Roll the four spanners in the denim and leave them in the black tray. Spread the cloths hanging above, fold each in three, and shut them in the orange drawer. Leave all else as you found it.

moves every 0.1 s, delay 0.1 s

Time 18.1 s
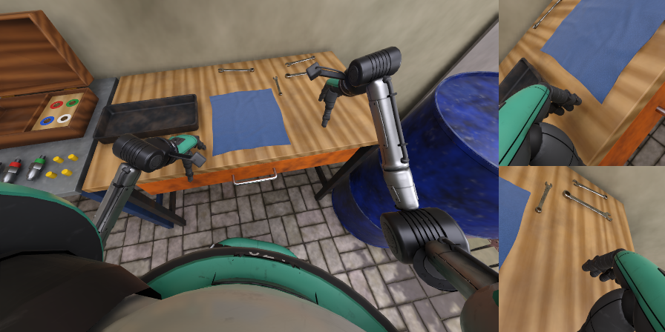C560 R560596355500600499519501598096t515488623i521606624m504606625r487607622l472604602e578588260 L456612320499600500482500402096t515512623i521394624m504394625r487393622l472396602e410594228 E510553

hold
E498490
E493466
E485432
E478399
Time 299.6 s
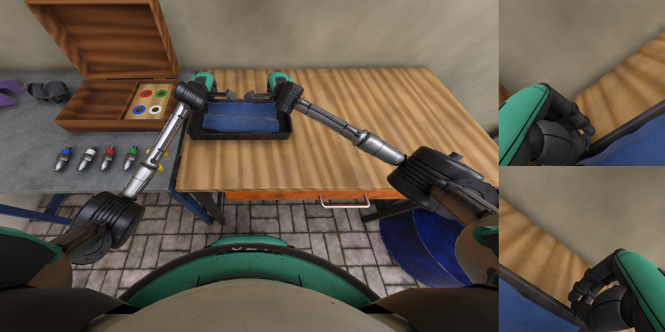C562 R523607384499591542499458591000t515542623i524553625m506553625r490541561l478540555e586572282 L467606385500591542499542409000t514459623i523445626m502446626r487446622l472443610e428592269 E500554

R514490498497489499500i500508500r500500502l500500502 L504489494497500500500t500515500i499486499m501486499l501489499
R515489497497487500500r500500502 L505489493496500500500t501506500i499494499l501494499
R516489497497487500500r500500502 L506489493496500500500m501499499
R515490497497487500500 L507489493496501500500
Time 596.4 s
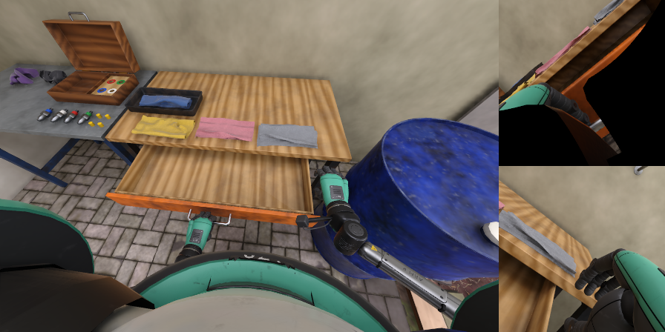C556 R558627318507582557510443581037t515521624i521573625m504573625r487573622l472576609e609579210 L463663297505587550486550415000t516460623i523444625m504445625r487442621l473446610e392582230 E507553

L500500500500500500500
hold
hold
hold
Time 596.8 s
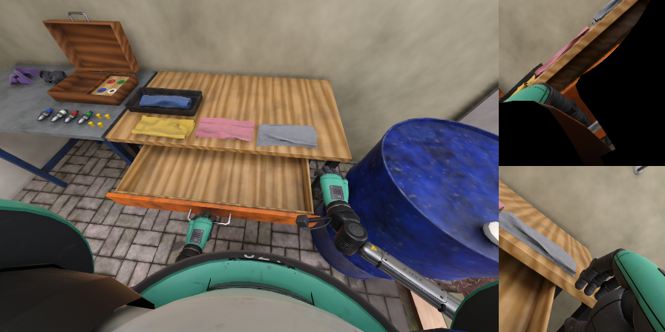C556 R558627318507582557510443581037t515521624i521573625m504573625r487573622l472576609e609579210 L463663297505587550485550415000t516459623i522445625m504446625r487443621l473446609e392582230 E507553

L500500500500500500500
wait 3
Lt502480491i498511495m501505497r500502499l500502500
Lt500494498i499503499m500501499r500501500l500501500
Lt500501500i500499500m500499500r500499500l500499500
Lt500501500i501499500m500499500r500498500l500498500
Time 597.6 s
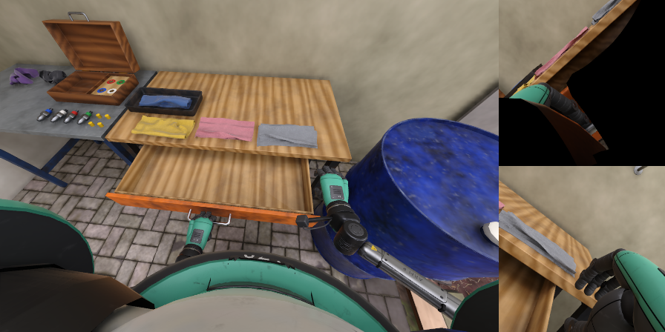C556 R558627318507582557510443581037t515521624i521573625m504573625r487573622l472576609e609579210 L463663297504587550484550415001t516460623i522444625m504445625r487442621l472446610e392582230 E507553

Lt500501500i501498500m500498500r500498500l500498500
Lt500502500i500498500m500498500r500497500l500498500
Li500498500m500497500r500498500l500497500
Lm500498500r500501500
hold
Lt500502500i499500500m500498500r500501500l500495500
Lt499502501i499499500r500499500
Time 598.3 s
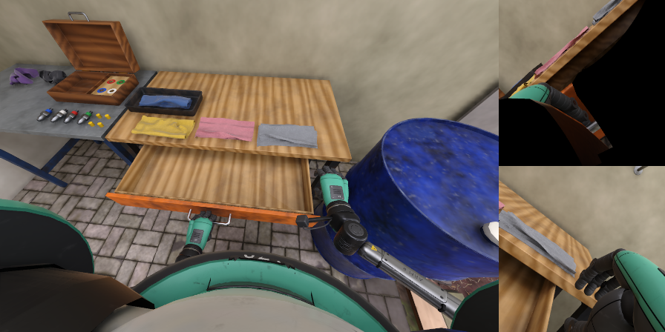C556 R558627318507582557510443581037t515521624i521573625m504573625r487573622l472576609e609579210 L463663297505587550485550415007t516463623i523441625m504441625r487440621l473441610e392582230 E507553

Lt499502501
Lt499502501i499499500
hold
B499500500
B497500500
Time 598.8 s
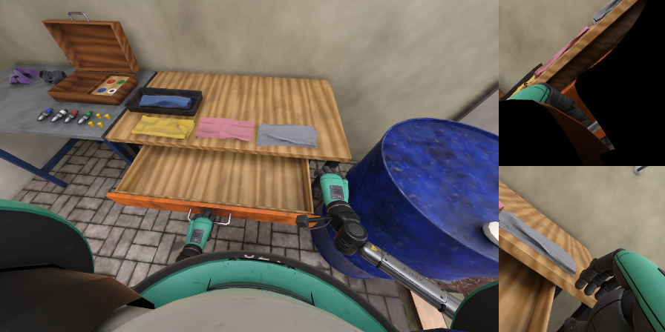C556 R558627318507582557510443581037t515521624i521573625m504573625r487573622l472576609e609579210 L463663297505587550485550415012t515467625i521440625m504440625r487439621l473437610e392582230 E507553

B496500500
B494500500
B493500500
Li500502500r501502500 B491500500
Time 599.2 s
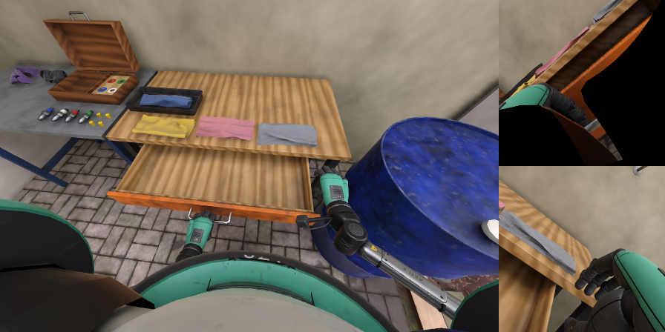C556 R558627318507582557510443581037t515521624i521573625m504573625r487573622l472576609e609579210 L463663297505587550485550415014t515467625i521438626m504438626r487437622l473437610e392582230 E507553

B491500500
Li500506499m500504499r501505499 B490500501
Li500508498m500507498r500507498 B489500501
Li499510497m500508496r500509497 B489500500
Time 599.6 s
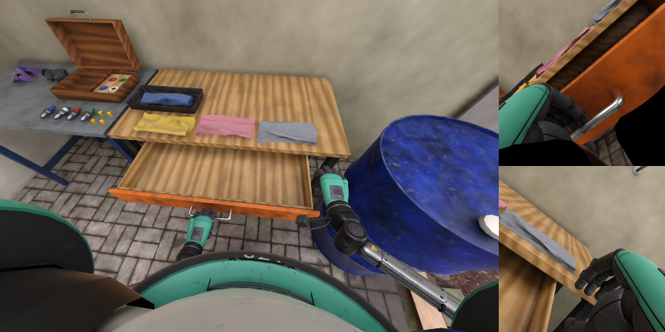C556 R558627318507582557510443581037t515521624i521573625m504573625r487573622l472576609e609579210 L463663298505586550484550415018t515467625i522433627m504434628r487433624l473437610e392582230 E507553

Li499511497m500509496r501510497 B489500500
Li499512497m501510496r501511496 B490500500
Li500512497m501509496 B490500500
Li500512496m501509496r501510496 B492500500
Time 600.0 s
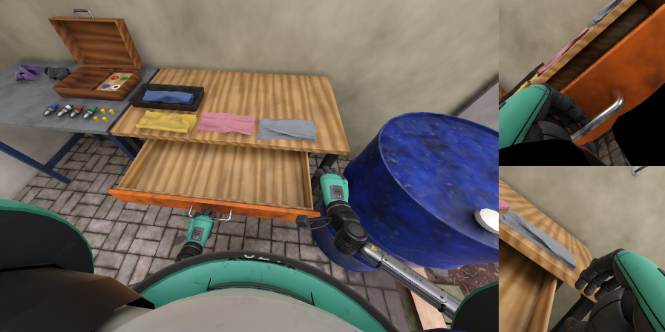C556 R558627318507582557510443581037t515521624i521573625m504573625r487573622l472576609e609579210 L463663298505586550484550415015t515467625i521437626m504437626r487437623l473437610e392583231 E507553

Lm500508496 B493500500
Li499511496m500508496r501509496 B495500500
B496500500
B497499500
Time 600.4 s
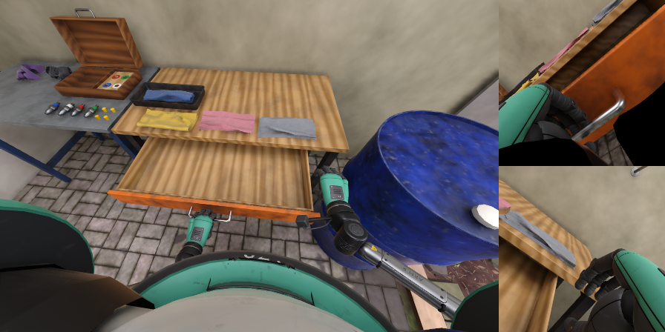C556 R558627318507582557510443581037t515521624i521573625m504573625r487573622l472576609e609579210 L463663298505586550484550415012t515467625i521440625m504440625r488439621l473437610e392582230 E507553

Li499509497
B497500500
B494500500
Lr501507498 B490500500
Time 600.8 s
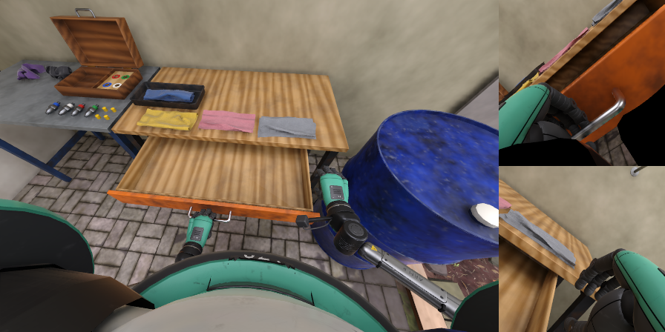C556 R558627318507582557510443581037t515521624i521573625m504573625r487573622l472576609e608579210 L463663298504586550484550415012t515467625i521440625m504440625r488439621l473437610e392582230 E507553

B488500500
Lm500505497 B487500501
Lm500505498 B487500501
B488500500
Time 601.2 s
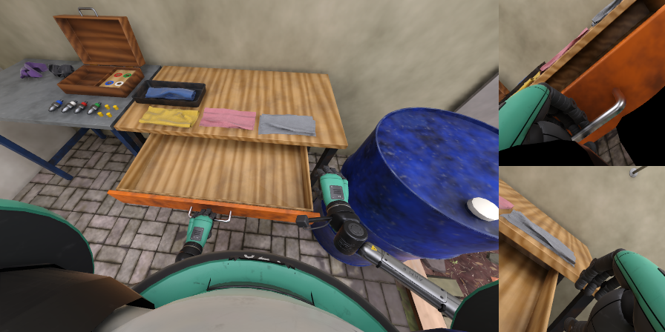C556 R558627318507582557510443581037t515521624i521573625m504573625r487573622l472576609e609579211 L463663298505586550484550415012t515467625i521440625m504440625r488440622l473437610e392582231 E507553

B491500500
Lr500507497 B494500500
Li499508498
hold
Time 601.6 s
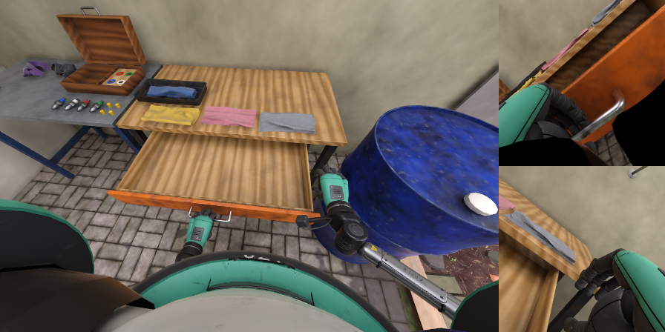C556 R558627318507582557510443581037t515521624i521573625m504573625r487573622l472576609e609579210 L463663298505586550484550415012t515467625i521440625m504440625r487440622l473437610e392583230 E507553

hold
L500500501500500500500t500503500i500504498m500501498r501503498l500497500
L500500502t500502500i500505497r501503498l500499500
L500499501t500507500i501497498m501494499r501500498l500494499
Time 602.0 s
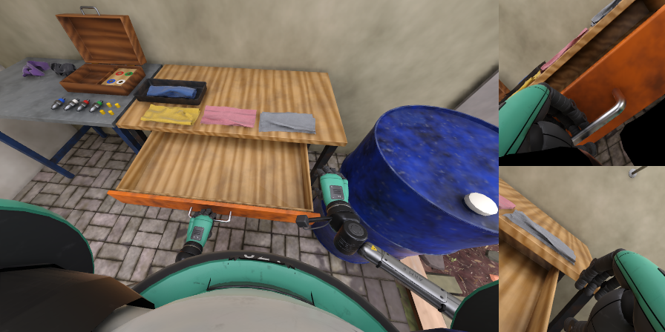C556 R558627318507582557510443581037t515521624i521573625m504573625r487573622l472576609e609579210 L463663299505586550484550415011t515468625i520443624m504442624r488442620l473435610e392583230 E507553

Lt500507500i501492500m500490502r500497499l500493499
Li501490500m500491502r500495500
Li500492502r500490502
hold
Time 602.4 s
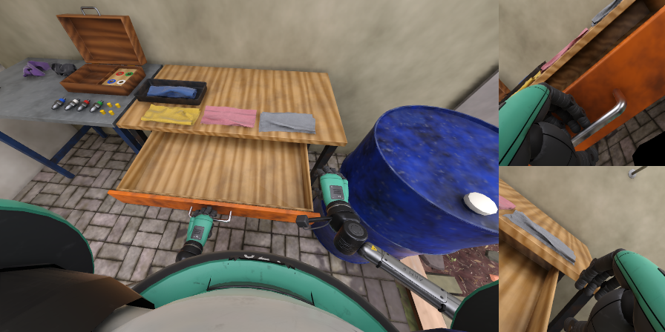C556 R558627318507582557510443581037t515521624i521573625m504573625r487573622l472576609e609579210 L463663299505586550484550415027t515475625i521434624m504432625r488437619l473428609e393583231 E507553

Lm500499500
Lr499498501
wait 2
R500500501t500498500i500501500m500501500r501502500l500501500 L499494496500500499500t500502500i500498500m500498500r500498500l500498500
R500500502499501500500i500502500m500502500l500502500 L499487492500499498500
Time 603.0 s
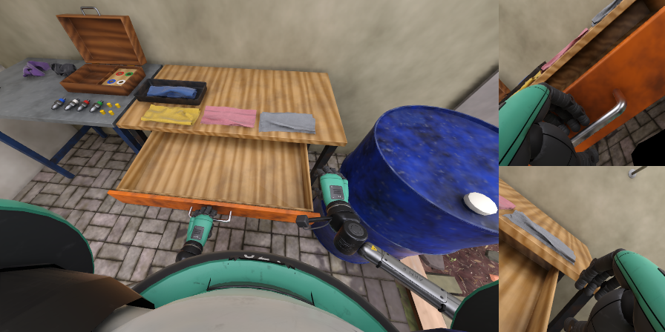C556 R558627318507582557510443581037t515521624i521573625m504573625r487573622l472576609e609579210 L463663299505586550484550415030t515476625i521431625m504431625r487430622l473428609e393583231 E507553

R500499504t500494500i500506500m500506500r500506500l500506500 L499480491499499497500t500508500i500492500m500493500r500493500l500493500
R501499505498501501500 L499474493499499497500t500509500i500491500m500491500r500492500l500492500
R502500507 L501467497498499499500m500493500
R502500508498500500500 L505462501498499500500t500500499i500501500m500499500r501500500l499500500
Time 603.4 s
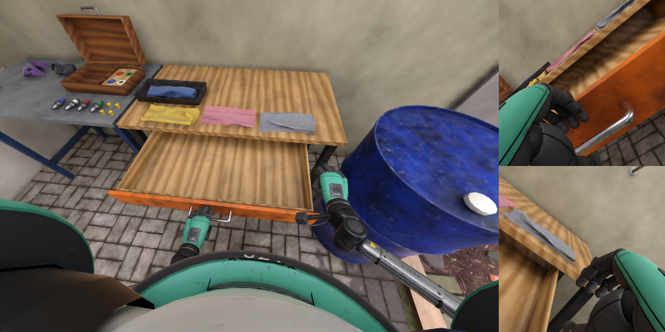C556 R559627320508583555511444582047t515516624i521578625m504578625r487579622l472581609e608580211 L463655296507587549487550414044t515482625i521423625m504424625r487423622l473421609e388578230 E507553

R502499509498500500500t500494500i500506500m500506500r500506500l500506500 L509463503498500500500t500504500i500497500m500497500r500496500l500497500
R502499510497500500500t500488500i500511500m500511500r500512500l500511499 L510467505498500500500t500509500i500491500m500491500r500491500l500491500
R503499511497500501500t500486500i500514500m500514500r500514500l500512497 L513473509498500500500t500515500i500485500m500486500r500485500l500489499
R503499513497500501500i500509500l500507498 L516477514498500501500t500512500i500488500m500488500r500488500l500492499
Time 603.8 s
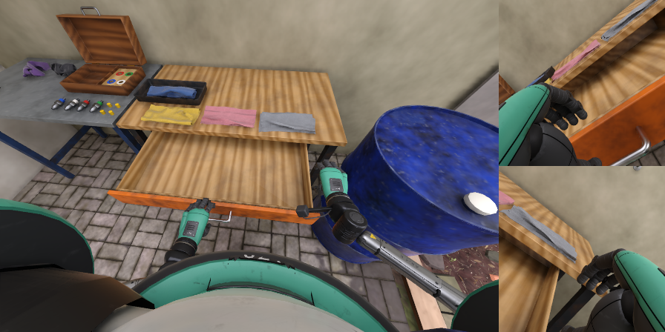C556 R560627323508585553511447584061t515509624i521585626m504585625r487586622l472589609e608581214 L466640297507588546488547413056t515488625i521418625m504418625r487417622l473415609e385573231 E507553

R504499514498500500500 L520480520497500501500
R504500515497500500500m500501500 L522481525497500500500l500497499e514520511
R504500517 L524483530497500500500l500497499e518524515
R504500518497500501500 L525485533498500500500e523526517
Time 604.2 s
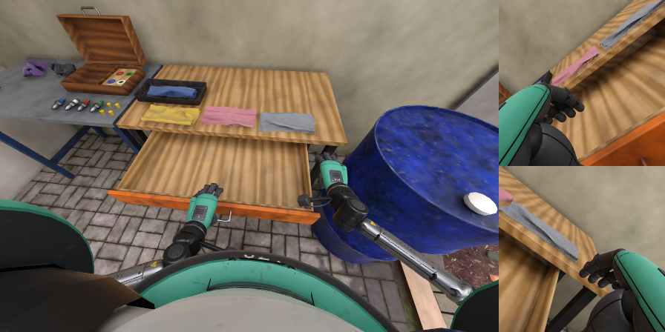C556 R561627328507587549512450586080t514500624i521594626m504594625r487595622l472595607e608582219 L474631304506590543487543411079t514500625i521406626m504406625r487406622l473406608e389579234 E507553

R503500518497500501500 L525487535498500500500e527526520
R504500519497500500500t501497500i500503500m500502500r500502500l500503499 L524489535497500500500t501503500i500497500m500497500r500497500l500498499
R504500519498500500500 L523493535497500500500
R504500519498500500500t500498500m500502500 L521495534498500500500t500502500
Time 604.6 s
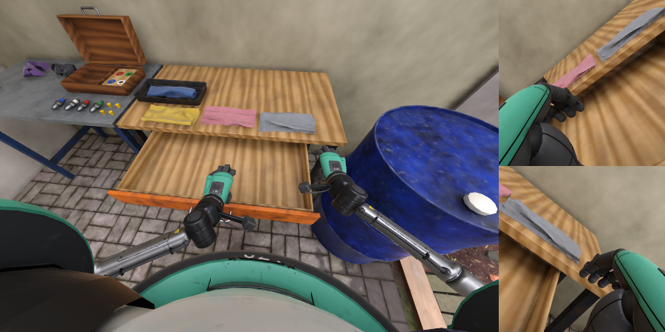C556 R563627336506589545512454588081t515499624i521595626m504595625r487595622l472596607e607583225 L484626318505592539487539409081t515501625i521405626m504405625r487405622l473404606e399590242 E507553

R503500519498500500500 L518497533
R503500520 L517499532
R504501520499500501500 L516500532500500500500
R504502520499500501500 L516500532e520505525
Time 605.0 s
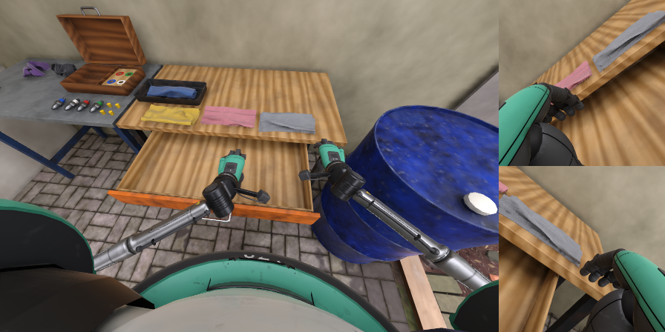C556 R564628344506590543512457589085t515497624i521597626m504597625r487597622l472598606e605584231 L492625332505593537487537408085t515503625i521403625m504403625r487403622l473404606e411596251 E507553

R504502520499500500500 L515500533
R503502521498500500500 L515501533
R503502521 L515501533
R504502522499500500500e495500518 L515501533
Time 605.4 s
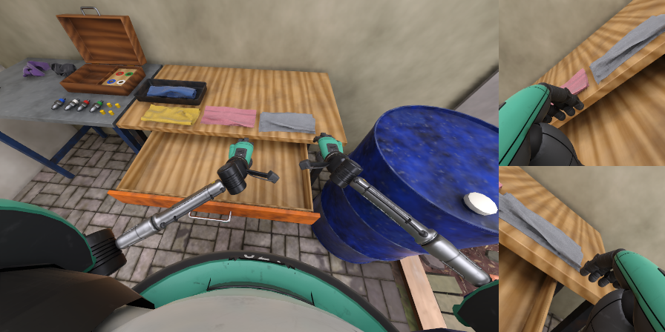C556 R566629352506591541512459590085t515497624i521597626m504597625r487597622l472598606e603585238 L499625345505593537487537408085t515503625i521403625m504403625r487403622l473404606e420598261 E507553

R504503522e494499519 L514502534500500500500
R504503523499501500500 L514503534
R503504523 L514504535
R503504523499500500500 L513505535
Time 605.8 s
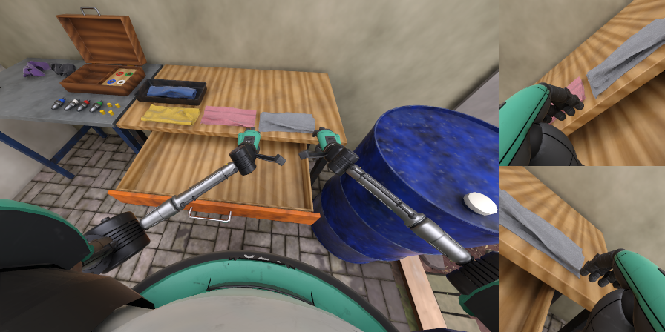C556 R568631362506592539513461591085t515497624i521597626m504597625r487597622l472598606e600585246 L505627360505593536487536408085t515503625i521403625m504403625r487403622l473404606e430597270 E507553

R504504523 L512506535500500500500
R504504524499500500500 L512507536
R504505525498500500500 L512508536e522487524
R503504525 L511509536500500499500
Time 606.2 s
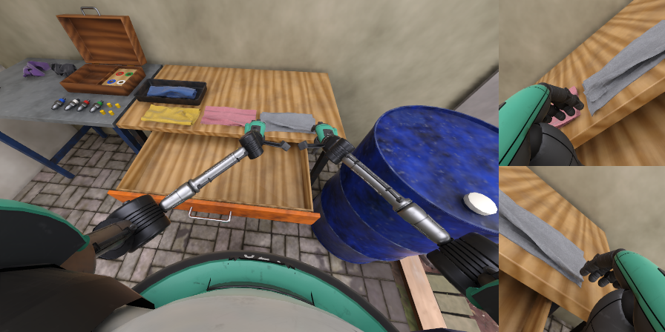C556 R569633372506593537513462592085t515497624i521597626m504597625r487597622l472598606e596585254 L511629374504593536487536408085t515503625i521403625m504403625r487403622l473404606e440594279 E507553

R503504523 L509509535
R503504521499500500500 L507509531500500500500
R503503517 L505508525
R502502513 L504507519
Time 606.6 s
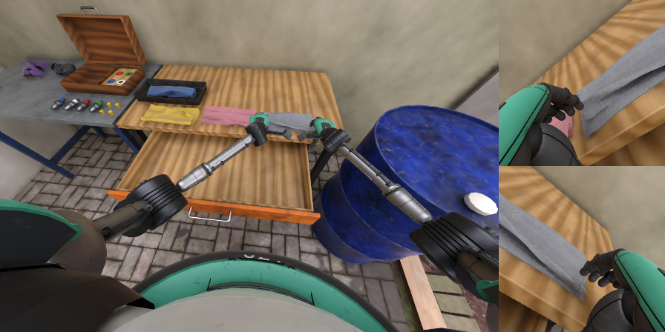C556 R571635381505593535513464593085t515497624i521597626m504597625r487597622l472598606e591584262 L515633389505594535487535407085t515503625i521403625m504403625r487403622l473404606e451588288 E507553

R501501507 L502504510
hold
L499500500500500500500
hold
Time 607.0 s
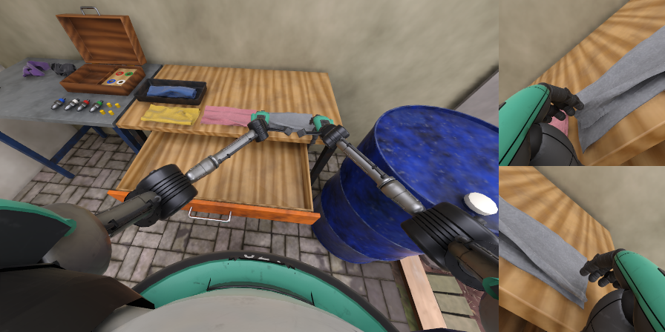C556 R571636385505594535513465593085t515497624i521597626m504597625r487597622l472598606e589583266 L517635394505593535487535407085t515503625i521403625m504403625r487403622l473404606e455584290 E507553

hold
R501501500499500500500t500503500i500498500m500497500r500498500l500499500 L500501500499500500500t500498500i500502500m500503500r500502500l499502501
R501503501498500501500t500505500i500496500m500495500r500496500l500498501 L500503501498500500500t500497500m500501500r500504500
R501505503496500501500t500505500i500496500m500495500l500499500 L500504503496500500500t500486501i500507501m500504500
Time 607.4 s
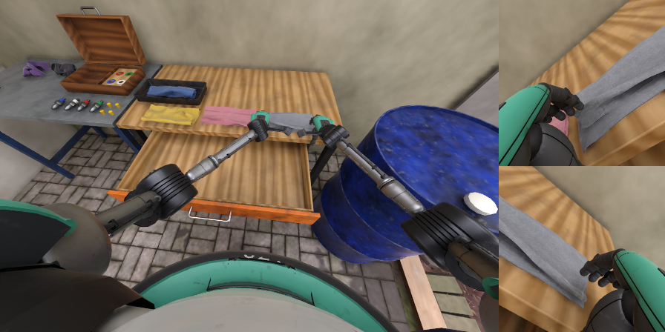C556 R571636385505594535513465593084t515497624i521596626m504596625r487596622l472597606e589583266 L517635394505594535487535407084t515503625i521404626m504404625r487403622l473404607e456584291 E507553

R501506504495500501500t500501500i500501500m500500499r500497500l500496502 L501506505495500501500t500498500i500503500
R502507504495501501500t500506500i500497500m500498500 L501506505494500501500t500492500i500505500m500504500
R502507504495500501500t500501500i500498500m500499500 L500506504494500501500t500504499i500499499m500501500e508486510
R501505503496500500500t500503500i500499500m500498500 L500504503496500500500e505488509
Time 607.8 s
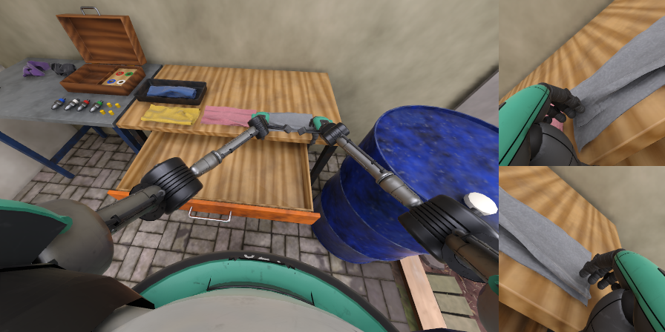C556 R572639386504596529514471595076t515502624i521594626m504592625r487592622l472593608e587581269 L517638396504596528487528405072t515495625i521409626m504408625r487406622l472406607e459580293 E507553

R501502502497500500500t500498500i500499500 L500503503497500500500m500499500e504490507
Ri500499500 Li500499500e503495503
R500500500 Lt500501500
hold
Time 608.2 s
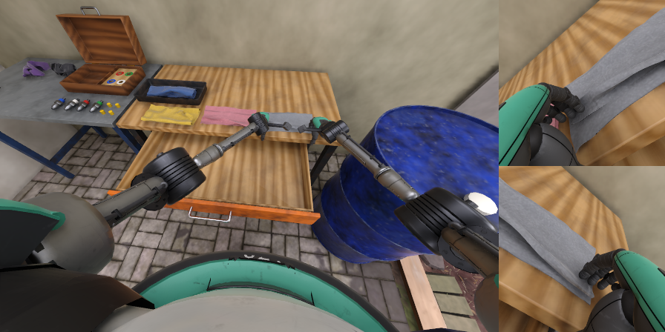C556 R572641387503597524514476596073t515503625i521591626m504591625r487592622l472593608e586579272 L517640396504597523486523404075t515498624i521408625m504408625r487406622l472406607e461576296 E507553

hold
Rm500501500
hold
R500500500
R500501500 L500500500
L500501500
R500501500 L500501500
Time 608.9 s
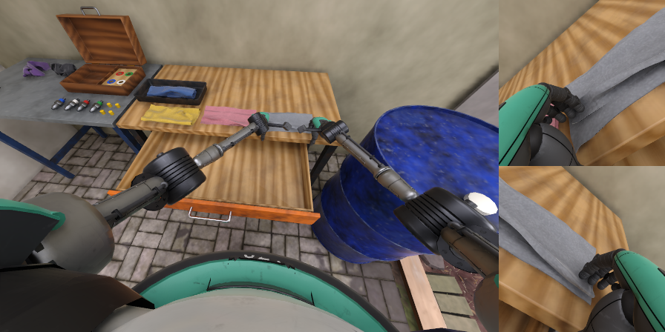C556 R572641387503597524514476596074t515503625i521591626m504591625r487592622l472593608e586579272 L517640396504597523487524404076t515499624i521407625m504408625r487406622l472406607e461576296 E507553

hold
R500502500 L500501500
hold
R500502499m500500501 L500501500
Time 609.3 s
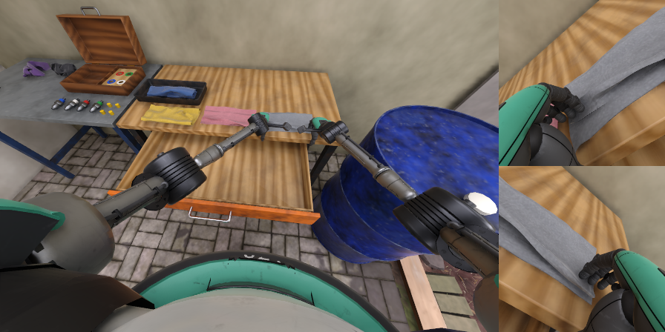C556 R572641387503597524514476596074t515503625i521591626m504591625r487592622l472593608e586579272 L517640397504597523486524404076t515499624i521407625m504408625r487406622l472406607e462576296 E507553

hold
Rm500499501
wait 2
Rt500501500r500495500l501497501 L500501500t500497500i500502500m500501500r500505500l500504502
R500502499t500508500i500496500m500498499l501496501 L499501499t500493500i500504500m500502500r500507500l500506502
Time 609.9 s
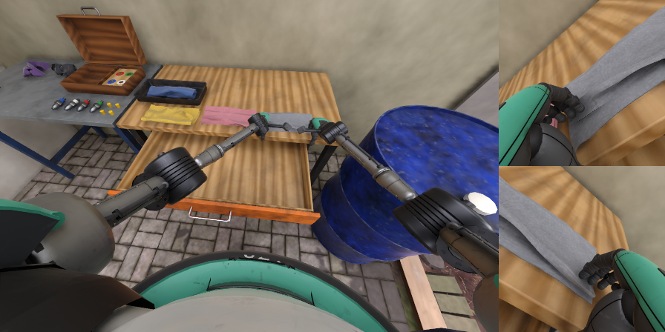C556 R572641387503597525514475596074t515503625i521591626m504592626r487592622l472593608e586580272 L517640397504597524487524404076t515499624i521407625m504407625r487406622l472406607e462576296 E507553

R500502497500500500500t500504500m500495500r500497500l500496501 L499501498500500500500t500495500i500505500m500505500r500503500l500503501
R500502496502500500500t500503500i500496500r500498500 L499501496502500500500r500502500l500501500
R499502495503500499500t500504500i500496500m500495500r500495500l500496500 L499502495503500500500t500496500i500506500m500505500r500504500l500504500
R499502494503500499500i500496500m500495500 L499502494503500500500m500505500
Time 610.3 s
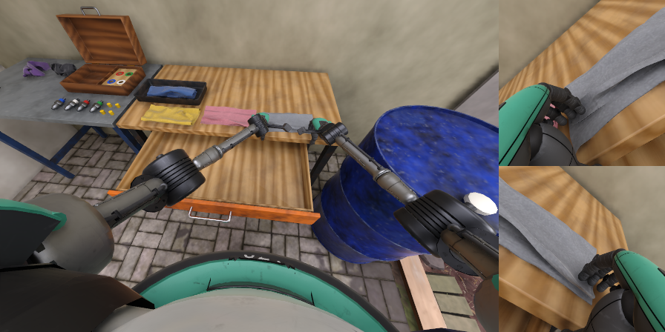C556 R572641386503596526514474595066t515507625i521588626m504590625r487587622l472588609e586580271 L517640396504597525487525404067t515493624i521412625m504410625r487412622l472410609e460578295 E507553

R499502493504500500500t500504500i500496500m500490500r500495500l500496500 L500501494503500500500t500495500i500506500m500510500r500505500l500506500
R499502493504500500500t500504500i500495500m500495500r500495500l500496500 L499501494504500500500t500495500i500505500m500505500r500505500
R499502493505500499500t500504500i500491500m500491500r500495500l500495500 L499501494505500499500i500505500m500509500r500505500l500505500
R499502494506500499500t500504500i500495500m500490500r500495500l500496500 L499502494505500499500t500496500i500505500m500505500r500505500l500504500
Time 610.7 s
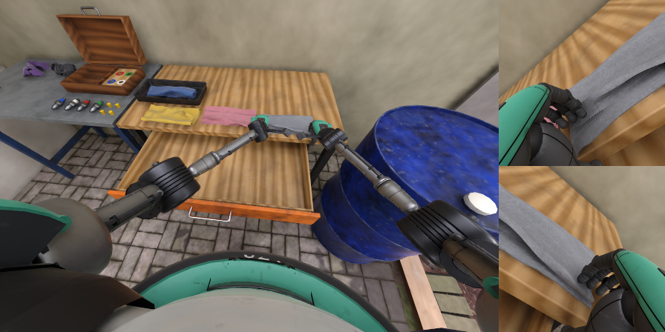C556 R572641384504595532513468594056t515512625i521583626m504585625r487581622l473582609e587583267 L516640394504595530487530406056t515488624i521419625m504416625r488418622l472418609e457581293 E507553

R499502494506500499500t500508500i500495500m500488500r500494500l500496500 L499501494506500499500t500496500i500505500m500509500r500505500l500505500
R499503494507500500500t500504500i500495500m500495500r500494500l500496500 L500501493507500499500t500496500i500505500m500505500r500505500l500505500
R498503493508500499500t500504500i500495500m500494500r500494500l500496500 L500501494508500499500t500492500i500505500m500509500r500506500l500505500
R498503493509500499500t500504500i500494500m500499500r500495500l500496500 L499502494509500499500t500496500i500504500m500505500r500506500l500505500
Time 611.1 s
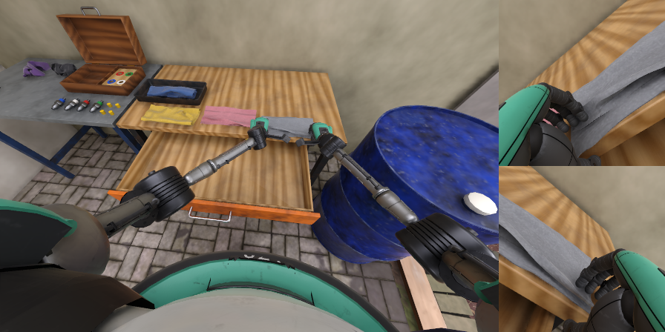C556 R572641383506591541513459590041t515519625i521575626m504576626r487573622l473577609e587587261 L516640392505592539487539409045t515483624i521425625m504423625r488424622l472424609e454586290 E507553

R498503494509500499500t500504500i500494500r500495500l500495500 L499502494509500499500t500496500i500504500m500505500r500506500l500505500
R498503494509499499500t500505500i500494500l500495500 L500501495508500499500t500496500i500504500m500506500r500505500l500504500
R499502495507499499500t500505500l500496500 L500501496506501499500i500504500
Rt500502499m500498499r500498500l500496500 Lt500496500i500504500m500505500
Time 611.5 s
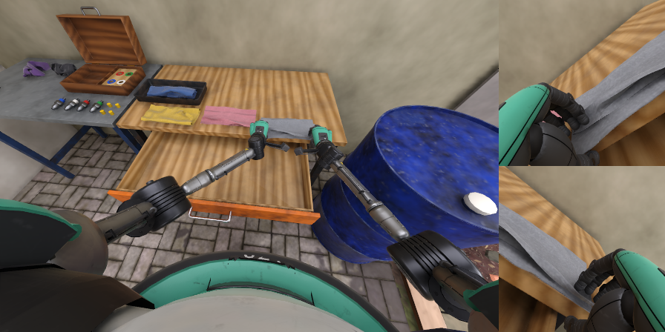C556 R571641381508585553512447584034t515523625i521570626m504575626r487567622l472571609e583593255 L516640390506587550488550414033t515477624i521430625m504428626r488432622l473430609e452589286 E507553

Rt500510498i500492498m500495499r500497500l500497500 L500501499501500500500t500493499i500504500m500503499r500503500l500504500
Rt500502500i500497499m500497500r500500499l500499500 Lt502481495i500510498m500507498r500504500l500505500
Rm500495500r500501500l500501500 Lt502476492i499513496m500509497r500504500l500505500
Rm500495500 Lt501486495i499509497r500504500l500504500
